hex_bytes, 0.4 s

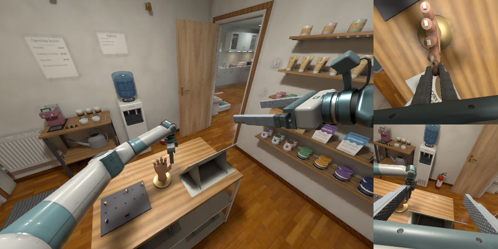R 211 171 366, -46 41 79, 83 -12 54, 128. L -102 642 594, 0 100 -3, -20 3 98, 15. Base. Camera 841, 0 52 86, 100 0 0

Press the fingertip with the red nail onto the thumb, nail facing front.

80080080080080080000085A80C8708447F1801FFF800800800
